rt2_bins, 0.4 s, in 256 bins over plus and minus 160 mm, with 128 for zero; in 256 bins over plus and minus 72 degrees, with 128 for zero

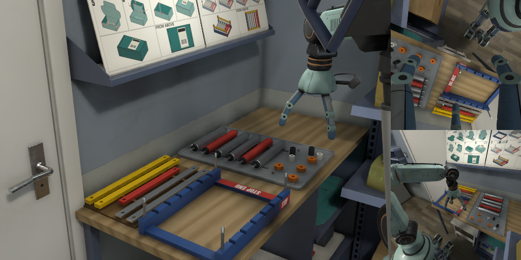R 298 -174 1097, 0 0 -100, 0 100 0, 142, tips 0 -82 147, 71 41 147, -71 41 147. Base. Camera -235 870 1527, 63 -68 -37, -74 -67 -1

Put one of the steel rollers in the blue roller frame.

0 128 128 128 128 128 128 0 128 128 128 128 128 128 128 128 128 148 77 138
